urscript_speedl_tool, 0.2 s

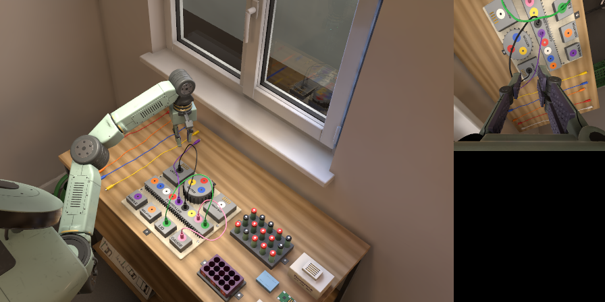R -108 1090 1124, -1 100 0, -94 -1 -34, 28. Base. Camera 2170, 3 71 70, 100 -4 0

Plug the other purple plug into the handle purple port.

speedl(in_tool([-0.002, 0.000, 0.001, 0.00, 0.00, 0.00]), a=5)
rq_move(196)
set_base([0.171, 0.158, 0.01])
